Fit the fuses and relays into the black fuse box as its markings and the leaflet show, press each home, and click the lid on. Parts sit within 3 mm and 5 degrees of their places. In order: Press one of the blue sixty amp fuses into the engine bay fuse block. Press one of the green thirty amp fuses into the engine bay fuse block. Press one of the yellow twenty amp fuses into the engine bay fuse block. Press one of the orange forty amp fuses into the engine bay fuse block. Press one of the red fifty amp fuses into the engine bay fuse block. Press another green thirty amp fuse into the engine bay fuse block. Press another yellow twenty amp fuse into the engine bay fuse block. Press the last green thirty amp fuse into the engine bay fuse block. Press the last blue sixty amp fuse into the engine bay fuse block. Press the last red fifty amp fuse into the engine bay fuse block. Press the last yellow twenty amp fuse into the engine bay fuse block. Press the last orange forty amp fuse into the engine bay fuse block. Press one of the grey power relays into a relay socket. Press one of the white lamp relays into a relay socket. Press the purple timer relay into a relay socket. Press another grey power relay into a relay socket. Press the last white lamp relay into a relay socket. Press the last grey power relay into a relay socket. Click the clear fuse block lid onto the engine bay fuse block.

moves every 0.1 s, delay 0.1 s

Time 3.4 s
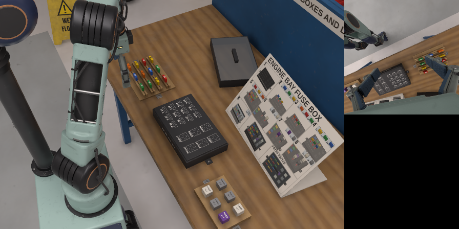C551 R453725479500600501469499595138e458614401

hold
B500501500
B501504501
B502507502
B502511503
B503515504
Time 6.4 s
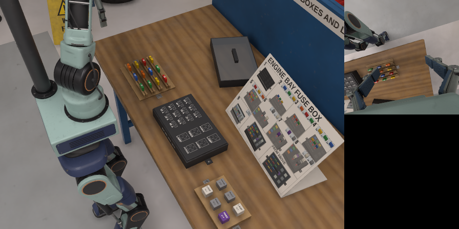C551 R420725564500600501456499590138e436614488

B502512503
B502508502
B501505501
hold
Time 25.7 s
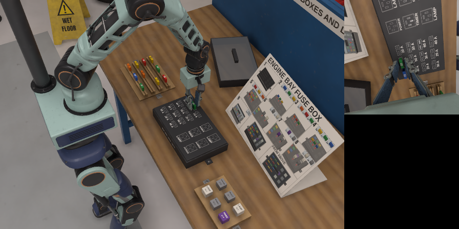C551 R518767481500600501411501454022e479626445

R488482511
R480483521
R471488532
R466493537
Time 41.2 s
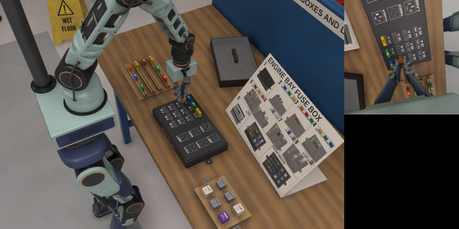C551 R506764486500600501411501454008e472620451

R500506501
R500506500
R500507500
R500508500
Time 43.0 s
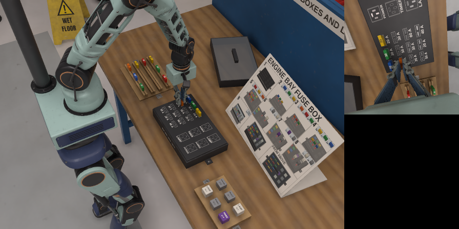C551 R505768486500600501411501454008e475622452

hold
R500500500500500500514
hold
hold
hold
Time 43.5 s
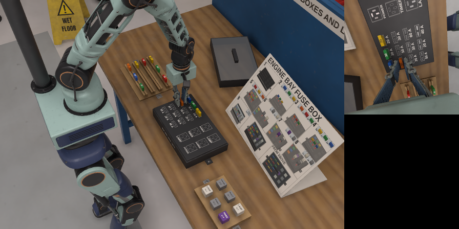C551 R505768486500600501411501454022e475622452

R500498500
R500492500
R499486502
R496482508
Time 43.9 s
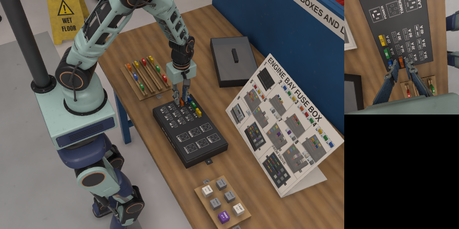C551 R505764487501600501411501454022e473621451

R492482518
R487487530
R483493539
R481497543
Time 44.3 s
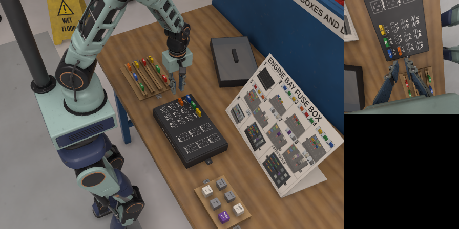C551 R499759501501600501411501454022e468618457

R481499544
R482502541
R484505538
R487508533
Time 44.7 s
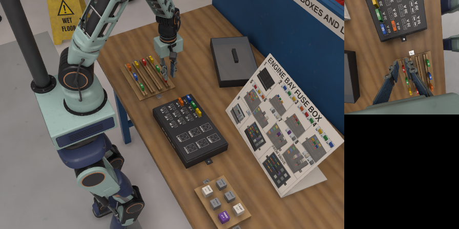C551 R492760518500600500411500454022e469620468

R489510526
R493513517
R496513509
R498510504
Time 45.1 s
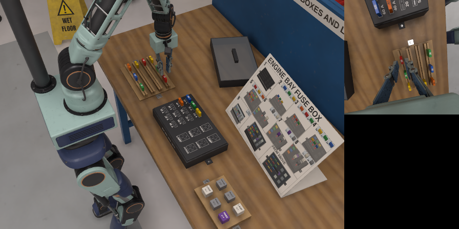C551 R489765524500600500411500454022e472624475

R499507501
hold
hold
hold
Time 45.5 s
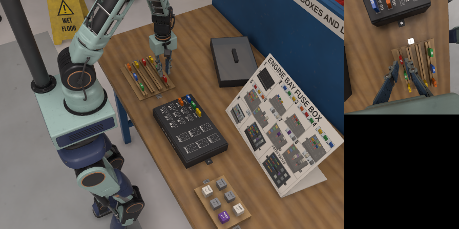C551 R488767525500600501411500454022e473624477

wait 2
R501507500
R502513500
R501516500
R500514500
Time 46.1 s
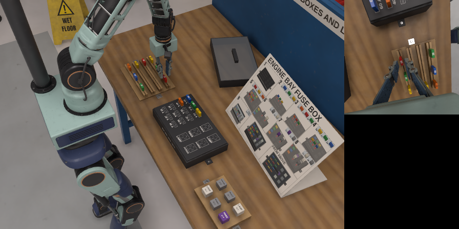C551 R489770525500600501411500454022e476627479

R500511500
R500506501
R500503500
hold
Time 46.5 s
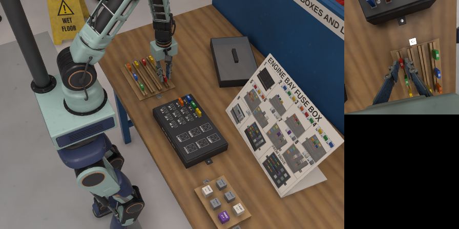C551 R489775525500600501411500454022e477629481

hold
R500500500500500500478
hold
hold
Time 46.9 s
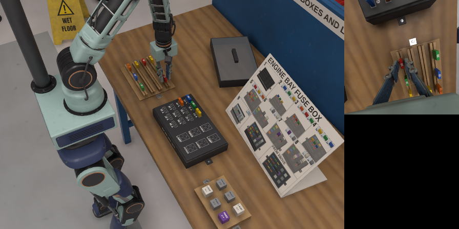C551 R489775525500600501411500454013e477629481

hold
hold
hold
R500499500
R500494500
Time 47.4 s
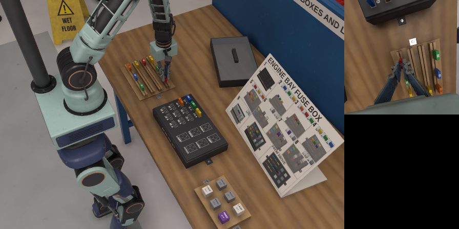C551 R489775525500600501411500454008e477629481

R500487499
R501478497
R503471494
R507468482
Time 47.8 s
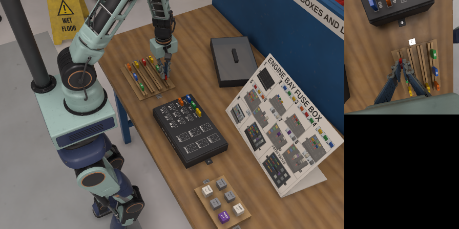C551 R489767524500600501411501454008e473624475

R512469471
R517477461
R519487456
R521494453
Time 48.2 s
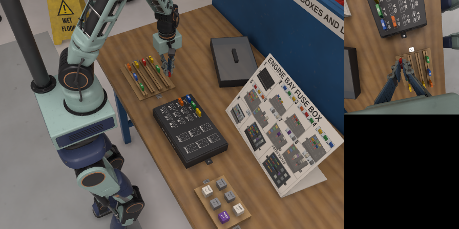C551 R495756511500600501411501454008e466617461

R521498452e497498472
R521501453
R520503457
R517507462
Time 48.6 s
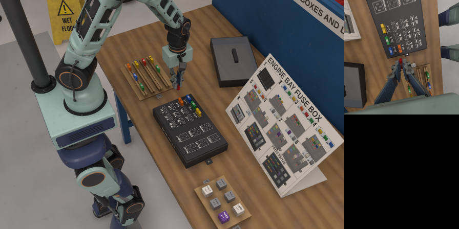C551 R504755490500600501411501454008e465617449

R514510468
R510513477
R507515486
R503513494
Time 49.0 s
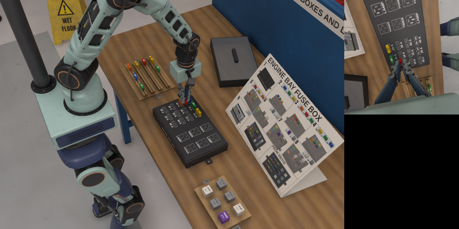C551 R510760478500600501411501454008e470620445

R501508499
R499504499
hold
hold
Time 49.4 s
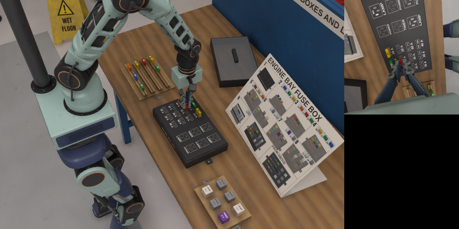C551 R510763477500600501411501454008e471621445

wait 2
R501502500
R501505500
R501506500500500499500
R500506500
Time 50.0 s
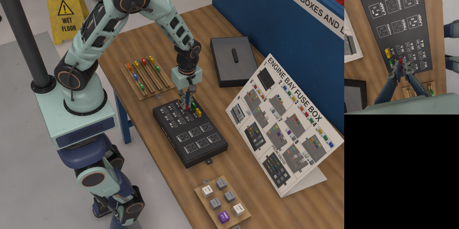C551 R510765477501600501411501454008e473621446

R499507500
R500509500
R501510500
R501510500
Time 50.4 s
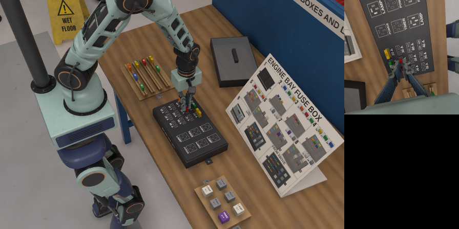C551 R510767477501600501411501454008e474622447

R501511500
R501508500
R501506500
R501503500
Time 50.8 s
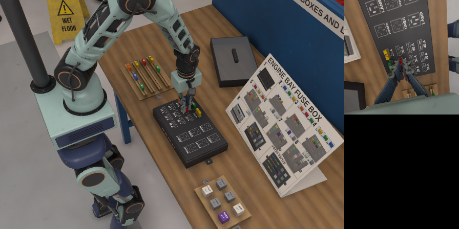C551 R510768477501600501411501454008e475623447

R500501500
R500499500
hold
hold
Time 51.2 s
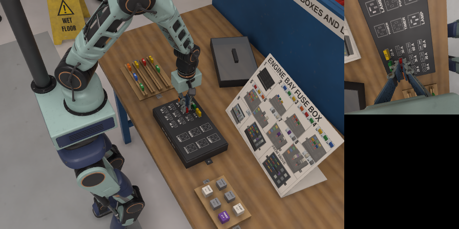C551 R510768477501600501411501454008e475623447

R501498500500500500514
hold
hold
R499500500
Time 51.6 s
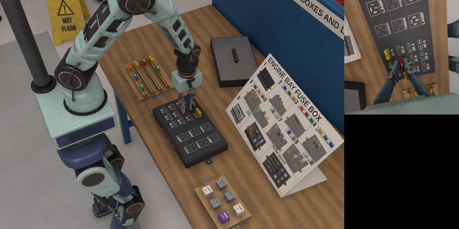C551 R510768477501600501411501454022e475623447

hold
hold
R500497500
R500492500
R496486503
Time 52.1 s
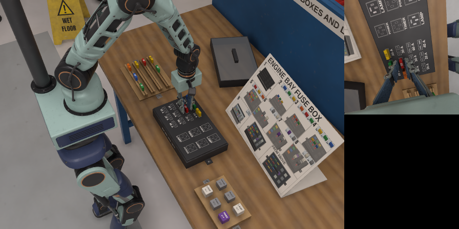C551 R510766477501600501411501454022e473622446

R489483508
R480484516
R470489523500500501500
R463493529
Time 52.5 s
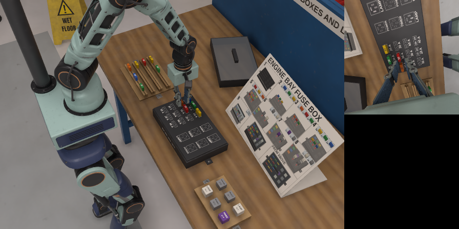C551 R504760482501600501411502454022e465617450

R460496531
R461499531
R460501532
R461502531
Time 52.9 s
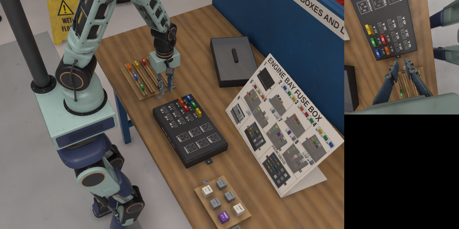C551 R487759495501600501411501454022e458613459

R462503530
R466506526
R471508523
R477510518
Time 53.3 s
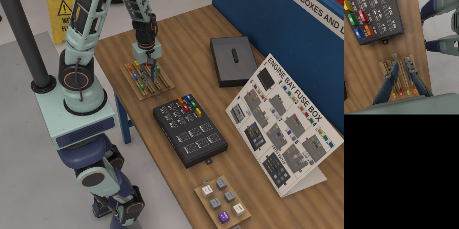C551 R471760507501600500411501454022e456613468

R484513513
R491513507
R496510503
R499506501
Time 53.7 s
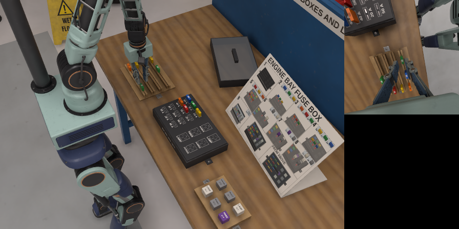C551 R465766512500600501411500454022e458616476

R500503500
hold
hold
hold
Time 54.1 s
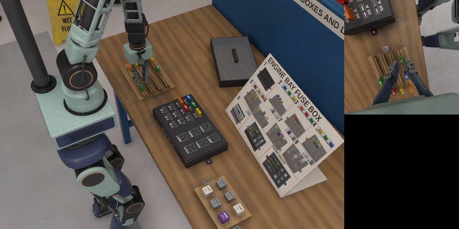C551 R465767512500600501411500454022e459616476

hold
R500507500
R500513501
R500516501
R500514500
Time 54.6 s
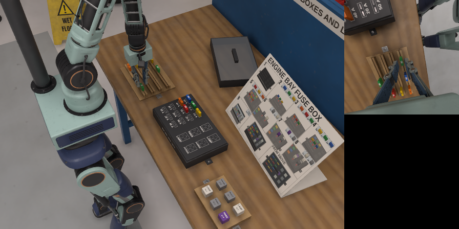C551 R465770512500600501411500454022e461619481

R500510500
R500506501
R500503500
R500501500
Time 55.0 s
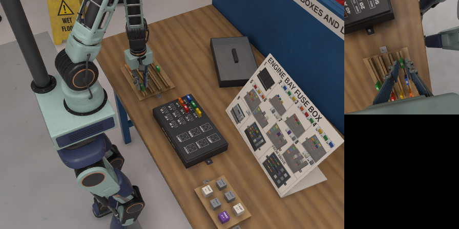C551 R465775512500600501411500454022e462621485

hold
R500500500500500500478
hold
hold
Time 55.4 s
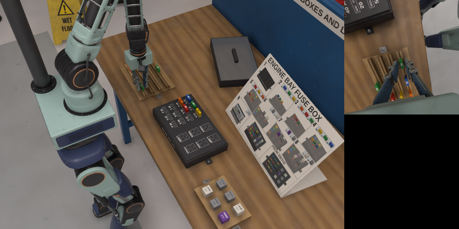C551 R465775512500600501411500454010e462621485

hold
hold
hold
R500499500
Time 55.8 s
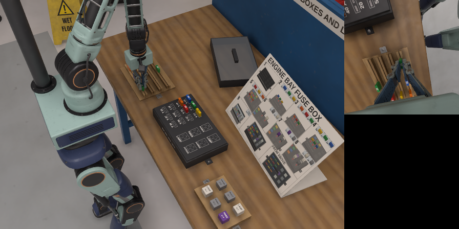C551 R465775512500600501411500454008e462621485

R500494500
R500487500
R502477497
R506470494
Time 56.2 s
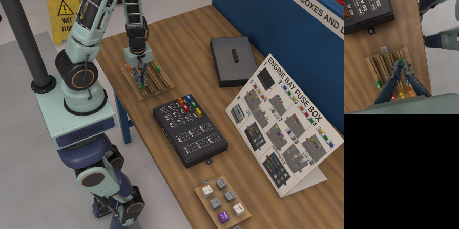C551 R465767512500600501411501454008e460617478

R516469485500500501500
R526471476
R533478470
R537486467
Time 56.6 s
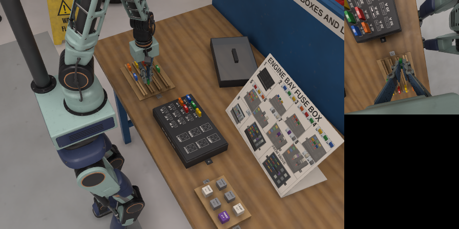C551 R475756503500600501411500454008e454612461

R540492465
R540496465e508503478
R540499464
R539500465
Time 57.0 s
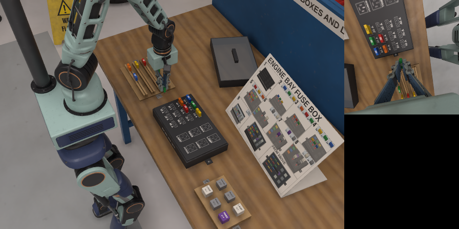C551 R495754486499600501411500454008e457613451

R540502465
R538505467
R533507470
R528509475
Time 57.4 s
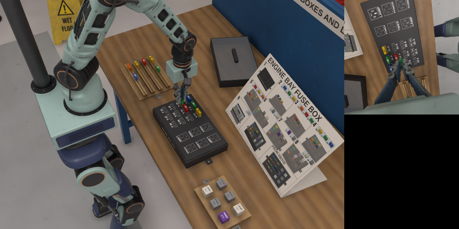C551 R509756473499600501411500454008e464617443

R520513483
R512516490
R505514495
R501509499
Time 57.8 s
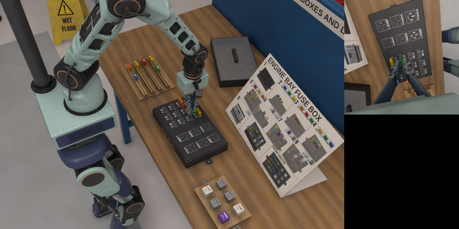C551 R515762468500600501411500454008e471621440

R500504500
hold
hold
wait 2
R500503500500500499500
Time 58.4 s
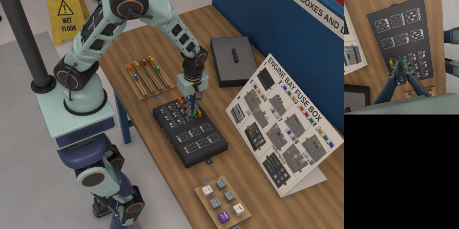C551 R515763468500600501411501454008e472622440

R500505500
R499506500
R500506500
R500507500
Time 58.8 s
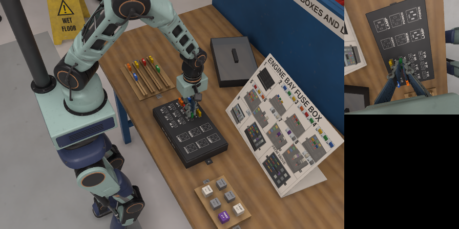C551 R515766468501600501411501454008e473623441

R500508500
R500510500
R500510500
R501511500
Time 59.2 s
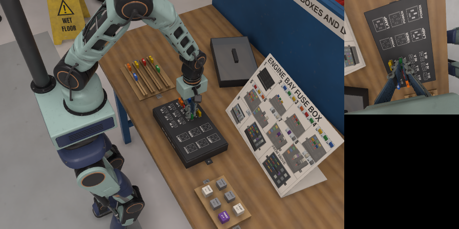C551 R515768468501600501411502454008e475624442

R501509500500500500500
R500506500
R500504500
R500501500
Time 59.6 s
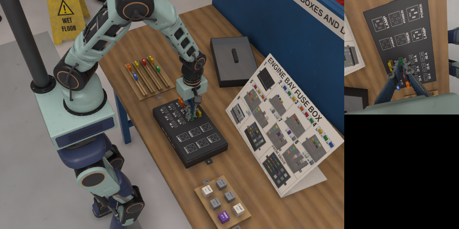C551 R515768468501600501411502454008e475624441

R500499500
hold
hold
R500499500500500500514
hold
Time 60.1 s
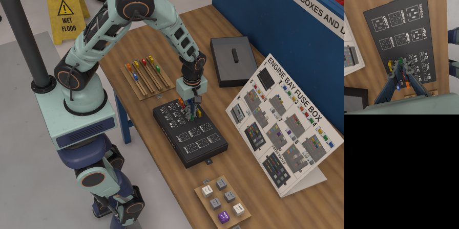C551 R515768468501600501411502454009e475624442

hold
hold
R501497500
R500491500
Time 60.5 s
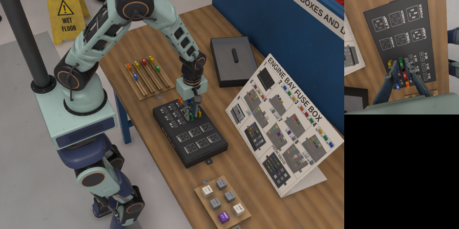C551 R515768468501600501411501454022e475623441

R496485505
R490482513
R483484524
R475490534
